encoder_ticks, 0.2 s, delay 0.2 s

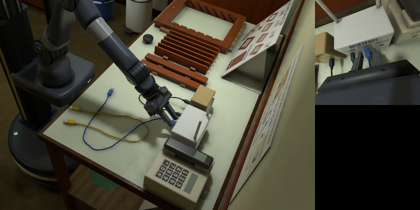R joints 7 34 85 20 16 -25, 676 -59 54, 72 0 -69, 0 -100 0, 28. Torso joints 324. Base. Camera 865 -737 923, -23 62 -75, 88 46 10
2132,2434,3016,2276,2228,1768,28,324,0,0,2048

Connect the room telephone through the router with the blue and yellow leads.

2131,2424,3020,2265,2234,1780,32,324,0,0,2048
